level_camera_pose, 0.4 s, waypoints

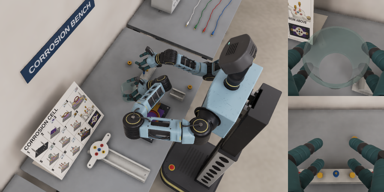R 16 1282 966, -68 64 35, 45 0 89, 38, tips 19 -27 131, 19 27 131, -19 27 131, -19 -27 131. L -49 1293 780, -80 57 17, 19 -2 98, 74, tips 19 45 131, 19 -45 131, -19 -45 131, -19 45 131. Base. Camera 2329, 2 87 50, 100 -3 0
R504820492432564535545500589038t500500500i500500500m500500500r500500500 L488823445420557517519498598074t500500500i500500500m500500500r500500500 B500500500

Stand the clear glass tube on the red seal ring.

R504820492432564535545500589037m500501500 L511826430418557504504498600059t500474497i500540493m500541492r500461493
